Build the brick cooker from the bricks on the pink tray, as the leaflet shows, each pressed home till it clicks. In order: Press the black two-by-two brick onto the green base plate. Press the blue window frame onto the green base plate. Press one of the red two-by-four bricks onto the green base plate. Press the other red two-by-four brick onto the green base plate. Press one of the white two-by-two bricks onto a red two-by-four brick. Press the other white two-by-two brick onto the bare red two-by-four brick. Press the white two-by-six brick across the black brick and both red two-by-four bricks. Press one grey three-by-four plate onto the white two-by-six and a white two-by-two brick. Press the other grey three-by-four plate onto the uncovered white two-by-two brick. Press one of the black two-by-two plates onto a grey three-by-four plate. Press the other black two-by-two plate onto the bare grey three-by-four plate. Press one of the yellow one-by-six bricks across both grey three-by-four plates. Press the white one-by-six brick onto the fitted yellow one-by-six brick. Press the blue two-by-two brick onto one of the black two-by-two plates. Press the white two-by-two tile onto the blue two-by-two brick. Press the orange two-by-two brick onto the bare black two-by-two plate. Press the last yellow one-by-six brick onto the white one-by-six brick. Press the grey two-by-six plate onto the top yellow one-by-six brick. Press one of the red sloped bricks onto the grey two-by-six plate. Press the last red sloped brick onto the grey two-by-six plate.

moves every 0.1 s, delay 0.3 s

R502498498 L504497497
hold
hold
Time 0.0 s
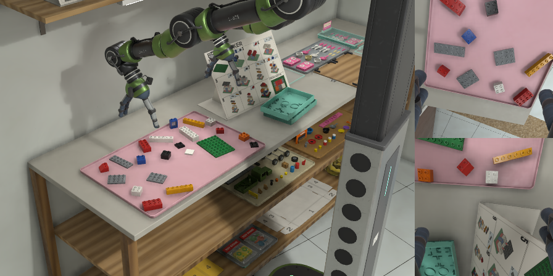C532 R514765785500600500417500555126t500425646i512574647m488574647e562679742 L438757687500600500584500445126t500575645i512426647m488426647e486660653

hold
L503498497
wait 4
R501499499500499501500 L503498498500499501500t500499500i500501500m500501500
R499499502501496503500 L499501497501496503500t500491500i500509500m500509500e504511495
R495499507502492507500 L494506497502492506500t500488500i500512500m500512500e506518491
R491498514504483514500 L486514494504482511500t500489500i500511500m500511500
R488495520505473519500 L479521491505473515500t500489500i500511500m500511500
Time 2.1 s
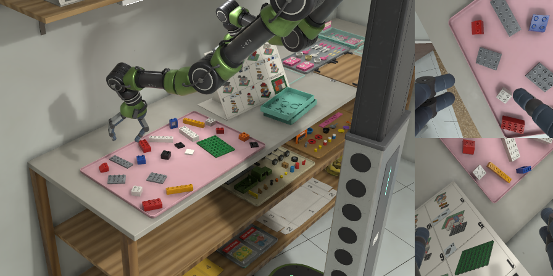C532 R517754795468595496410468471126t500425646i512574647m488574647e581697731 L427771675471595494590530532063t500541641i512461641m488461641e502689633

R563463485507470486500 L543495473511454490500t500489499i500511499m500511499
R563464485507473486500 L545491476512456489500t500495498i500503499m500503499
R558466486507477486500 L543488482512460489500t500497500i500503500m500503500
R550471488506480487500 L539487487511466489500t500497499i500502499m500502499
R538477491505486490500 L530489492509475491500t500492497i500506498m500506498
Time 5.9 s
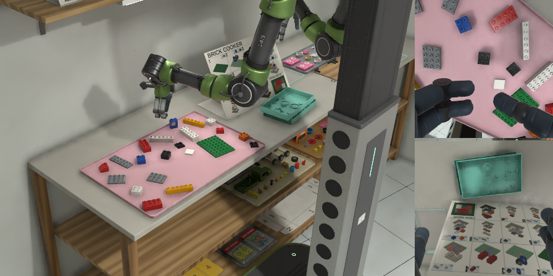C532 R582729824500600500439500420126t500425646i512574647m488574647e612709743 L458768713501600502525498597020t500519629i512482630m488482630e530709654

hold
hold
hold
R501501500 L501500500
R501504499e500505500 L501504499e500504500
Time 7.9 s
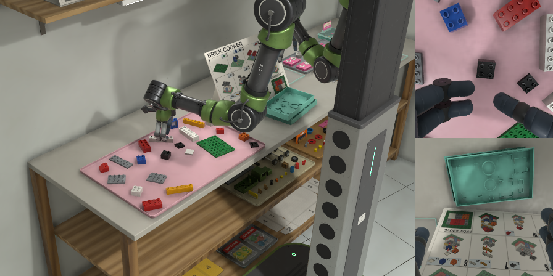C532 R582754823500600500439500420126t500425646i512574647m488574647e613732742 L459793712501600502525498597020t500519629i512482630m488482630e530732654

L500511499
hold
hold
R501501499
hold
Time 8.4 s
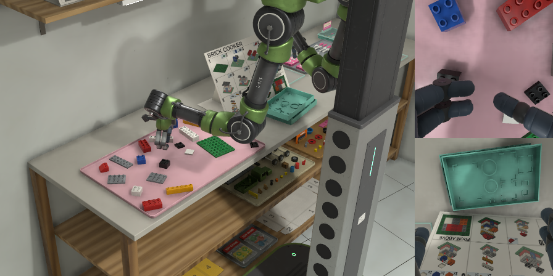C532 R582762823500600500439500420126t500425646i512574647m488574647e612742742 L459801712501600502525498597020t500519629i512482630m488482630e530742653

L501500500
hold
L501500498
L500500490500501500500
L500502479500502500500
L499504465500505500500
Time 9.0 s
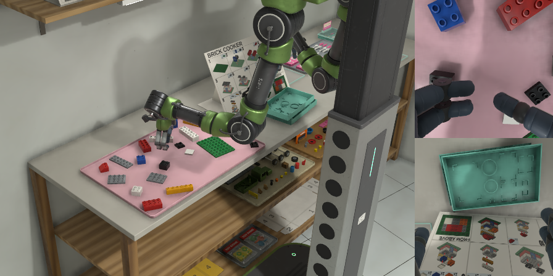C532 R582762823500600500439500420126t500425646i512574647m488574647e612743742 L459801712501600502525498597020t500519629i512482630m488482630e530743654

L498508455500507500500
L498510458
L499511468500505500500
L500508482
hold
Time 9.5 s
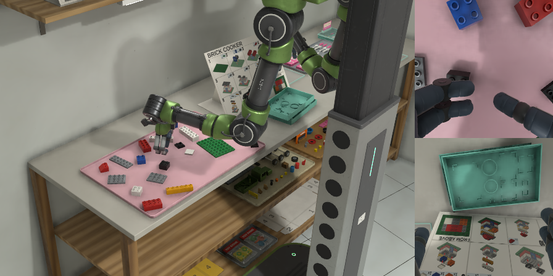C532 R582763823500600500439500420126t500425646i512574647m488574647e612743742 L458802704501600502529498596020t500519629i512482630m488482630e532743651

hold
hold
hold
hold
hold
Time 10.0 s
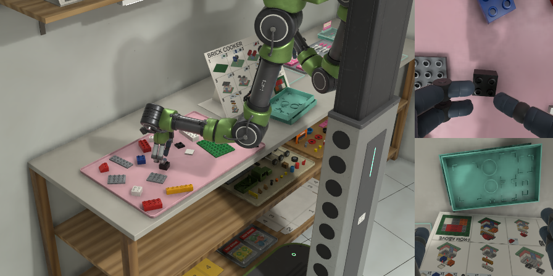C532 R582763823500600500439500420126t500425646i512574647m488574647e612743742 L458806696501600502533498594020t500519629i512482630m488482630e533744649

hold
L500500499
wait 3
L501504499500500501500
L501508499
L502512499499501501500
L502513499
L501511500
L501508500500500500500
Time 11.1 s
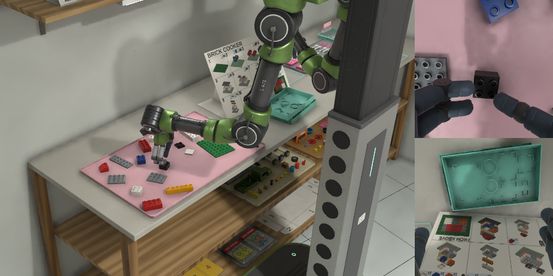C532 R582763823500600500439500420126t500425646i512574647m488574647e612743742 L458807696500600502533498594020t500519629i512482630m488482630e533744649

hold
hold
hold
Lt500495500i500504500m500504500
L500500499
